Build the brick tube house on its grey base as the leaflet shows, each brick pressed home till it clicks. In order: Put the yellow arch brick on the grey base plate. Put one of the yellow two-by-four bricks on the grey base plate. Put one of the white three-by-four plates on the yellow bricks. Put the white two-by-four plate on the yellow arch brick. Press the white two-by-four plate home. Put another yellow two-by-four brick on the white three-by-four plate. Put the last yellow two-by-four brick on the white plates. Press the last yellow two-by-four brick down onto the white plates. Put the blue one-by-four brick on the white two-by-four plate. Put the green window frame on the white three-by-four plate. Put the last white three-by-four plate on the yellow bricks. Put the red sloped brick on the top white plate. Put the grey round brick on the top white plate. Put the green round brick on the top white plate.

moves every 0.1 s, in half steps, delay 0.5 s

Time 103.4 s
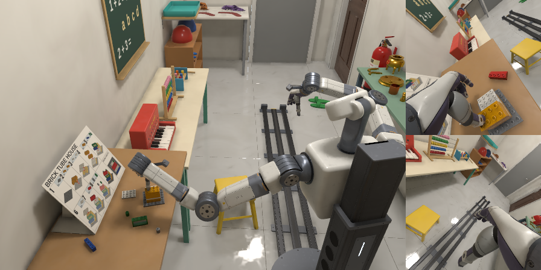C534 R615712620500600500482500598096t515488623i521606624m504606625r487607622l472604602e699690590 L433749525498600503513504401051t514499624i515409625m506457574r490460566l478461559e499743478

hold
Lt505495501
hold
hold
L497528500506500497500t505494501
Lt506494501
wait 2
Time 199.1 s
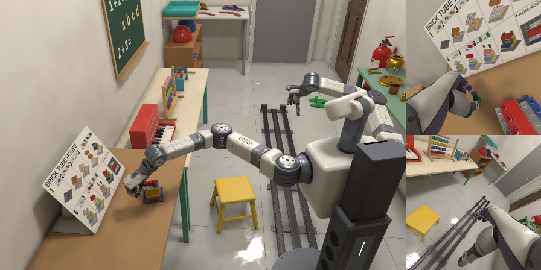C534 R615712620500600500482500598096t515488623i521606624m504606625r487607622l472604602e699690590 L423746505499600500597501523003t515467624i516441625m506455563r490457556l478458551e516706548

L499518501
hold
hold
hold
hold
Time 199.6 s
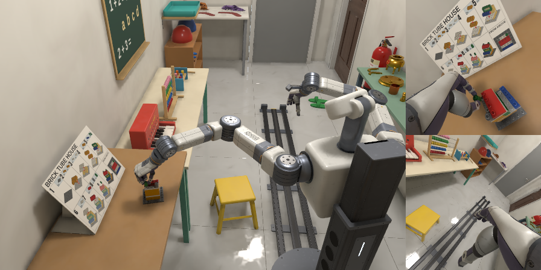C534 R615713620500600500482500598096t515488623i521606624m504606625r487607622l472604602e699690590 L432743514499600500600501508003t515467624i516441625m506455563r490457556l478458551e526701556

hold
L499502501499500501500
L496504504
L497506506
L497506503
L499506501
L497506500
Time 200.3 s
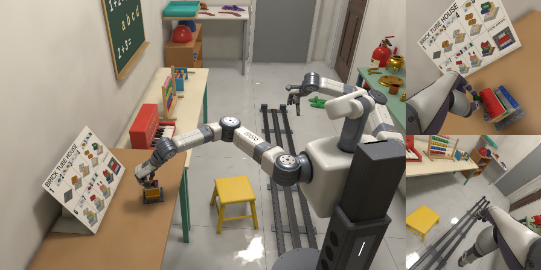C534 R615712620500600500482500598096t515488623i521606624m504606625r487607622l472604602e699690590 L432744515499600500600501509003t515467624i516441625m506455563r490457556l478458551e526702556

hold
hold
hold
hold
hold
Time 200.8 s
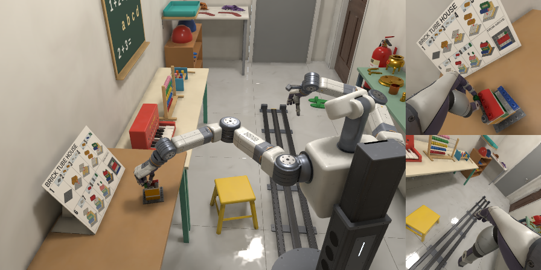C534 R615712620500600500482500598096t515488623i521606624m504606625r487607622l472604602e699690590 L431745515498600499600502509003t515467624i516441625m506455563r490457556l478458551e526703557

L500504500
L501506501
L501506501
L500508500
hold
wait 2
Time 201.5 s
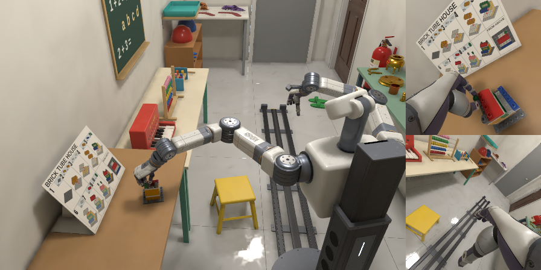C534 R615712620500600500482500598096t515488623i521606624m504606625r487607622l472604602e699690590 L431746515498600499600502509003t515467624i516441625m506455563r490457556l478458551e526703556

hold
hold
L500506500
L500510500
hold
hold
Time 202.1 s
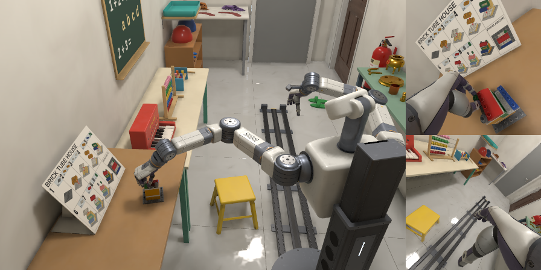C534 R615712620500600500482500598096t515488623i521606624m504606625r487607622l472604602e699690590 L431746515498600499600502509003t515466624i516441625m506455563r490457556l478458551e526703557

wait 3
L500506500t501494498i501506498
L500502500t500501500i500501500
Lt500502500i500498500
L499500501t500504500i500496500
hold
L500494500i499497500m500500501
L501482499i499498500m500502504r500501502l500500503
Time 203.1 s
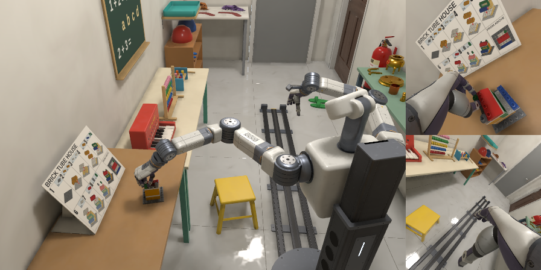C534 R615712620500600500482500598096t515488623i521606624m504606625r487607622l472604602e699690590 L431747515498600499600502509004t515467624i516440625m506455563r490457556l478458551e526704557

L501468499t500506501i500493500m500501507r500502506l501502505
L504448501t500518501i500482500m500500505r500501504l500501503
L513432501t500528501i500472500m500500503r500503504l501502504e506460500
L535430498t500523500m500500505r500502504l501501504
L562438493l501501503
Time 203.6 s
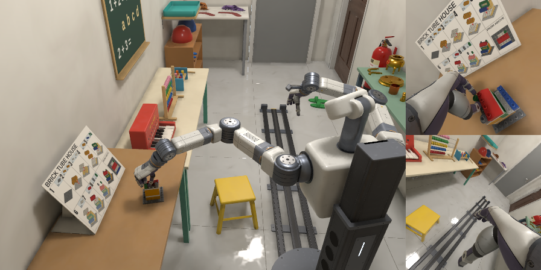C534 R615712620500600500482500598096t515488623i521606624m504606625r487607622l472604602e699690590 L431746515498600499600502508010t515471624i515436625m506456564r490457556l478458551e526703557

L585452490l500500502
L596468490r500499501
L595478491r500499501
L588482493r500499501
L565488493e543486516
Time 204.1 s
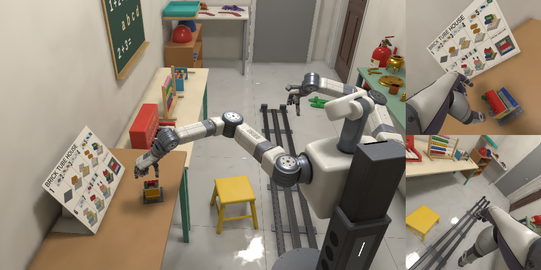C534 R615712620500600500482500598096t515488623i521606624m504606625r487607622l472604602e699690590 L436731515498600499600502509051t515498625i515407626m506457572r490461564l479461558e528696557

L545492496r500500501
L523496497
hold
hold
hold
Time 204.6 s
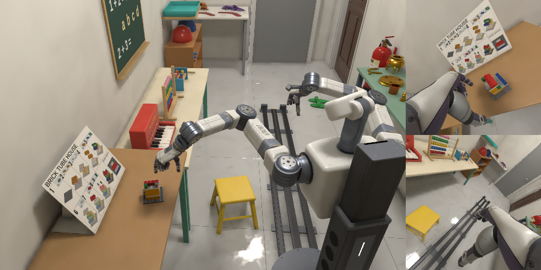C534 R615712620500600500482500598096t515488623i521606624m504606625r487607622l472604602e699690590 L459723513498600499600503509055t515501624i515406625m506457574r490460565l478461559e542692565

hold
hold
hold
hold
hold
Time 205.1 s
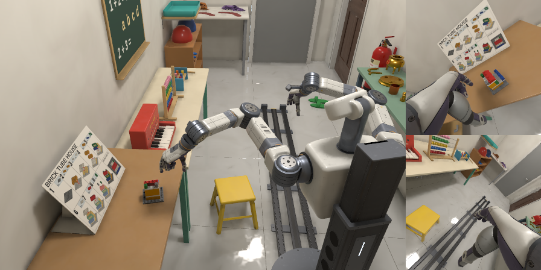C534 R615712620500600500482500598096t515488623i521606624m504606625r487607622l472604602e699690590 L463723512498600499600502508055t515501624i515406625m506457574r490460566l478461559e547691566

hold
hold
hold
hold
hold
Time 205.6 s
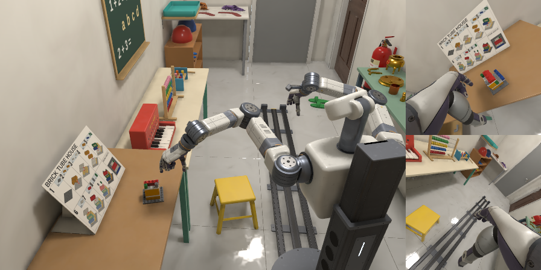C534 R615712620500600500482500598096t515488623i521606624m504606625r487607622l472604602e699690590 L463723512498600499600502508055t515501624i515406625m506457574r490460566l478461559e547691566

hold
hold
hold
hold
hold
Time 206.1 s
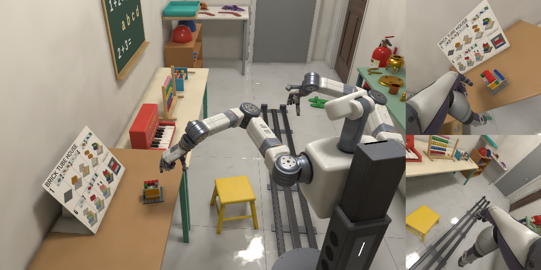C534 R615712620500600500482500598096t515488623i521606624m504606625r487607622l472604602e699690590 L463723512498600499600502508055t515501624i515406625m506457574r490460566l478461559e547691566

done
